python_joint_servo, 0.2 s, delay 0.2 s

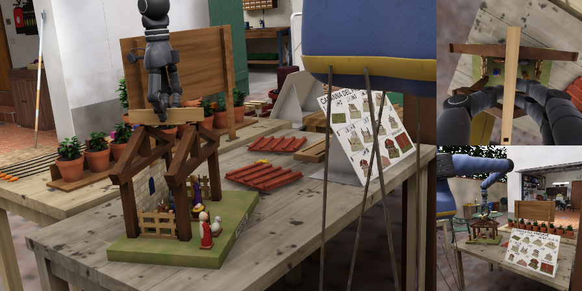R joints 101 10 -114 105 -64 6 -116, 654 100 315, -3 3 -100, 51 -86 -4, 11, tips 0 -18 175, 15 16 177, -15 16 178. Torso joints 912. Base. Camera -355 817 554, 73 -64 -26, -67 -73 -9
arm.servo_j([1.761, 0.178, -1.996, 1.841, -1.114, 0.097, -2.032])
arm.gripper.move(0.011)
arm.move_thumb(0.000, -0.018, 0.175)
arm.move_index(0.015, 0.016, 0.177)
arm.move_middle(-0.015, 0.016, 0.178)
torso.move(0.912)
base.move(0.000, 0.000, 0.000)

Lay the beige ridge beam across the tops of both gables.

arm.servo_j([1.731, 0.236, -1.982, 1.844, -1.057, 0.108, -2.078])
arm.gripper.move(0.000)
arm.move_thumb(0.000, 0.009, 0.161)
arm.move_index(0.015, -0.006, 0.167)
arm.move_middle(-0.015, -0.008, 0.167)
